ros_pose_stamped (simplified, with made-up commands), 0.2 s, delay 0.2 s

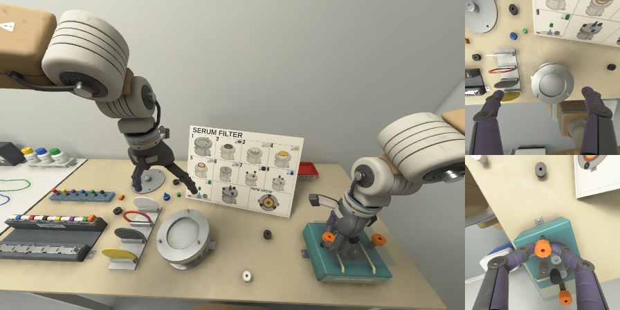R 305 -246 124, 0 0 -100, 92 -40 0, 22, tips 0 -19 146, 0 20 147. L 362 190 230, 0 0 -100, 0 -100 0, 126, tips 0 75 146, 0 -74 147. Base. Camera 109 3 554, 78 3 -63, 4 -100 0
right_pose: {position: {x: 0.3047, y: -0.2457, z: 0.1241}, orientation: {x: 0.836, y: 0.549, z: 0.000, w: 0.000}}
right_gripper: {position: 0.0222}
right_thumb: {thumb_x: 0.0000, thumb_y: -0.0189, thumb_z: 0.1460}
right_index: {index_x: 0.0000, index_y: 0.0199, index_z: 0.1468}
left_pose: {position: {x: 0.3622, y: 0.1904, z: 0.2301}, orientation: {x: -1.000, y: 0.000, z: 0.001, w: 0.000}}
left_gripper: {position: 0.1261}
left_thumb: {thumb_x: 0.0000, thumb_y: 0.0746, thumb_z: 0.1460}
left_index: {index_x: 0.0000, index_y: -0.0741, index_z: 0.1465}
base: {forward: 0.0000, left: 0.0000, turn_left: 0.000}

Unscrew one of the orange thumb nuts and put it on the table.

right_pose: {position: {x: 0.3050, y: -0.2462, z: 0.1245}, orientation: {x: 0.975, y: 0.221, z: 0.000, w: 0.000}}
right_gripper: {position: 0.0314}
right_thumb: {thumb_x: 0.0000, thumb_y: -0.0238, thumb_z: 0.1452}
right_index: {index_x: 0.0000, index_y: 0.0242, index_z: 0.1462}
left_pose: {position: {x: 0.3625, y: 0.1902, z: 0.2300}, orientation: {x: -1.000, y: 0.000, z: 0.001, w: 0.000}}
base: {forward: 0.0002, left: 0.0000, turn_left: 0.000}
